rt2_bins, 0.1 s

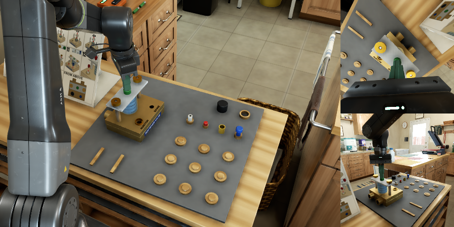R 551 122 982, 1 0 -100, 65 76 0, 0. Base. Camera -120 -365 1677, 63 32 -71, 44 -90 -1

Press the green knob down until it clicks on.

0 128 128 130 128 128 128 255 128 128 128
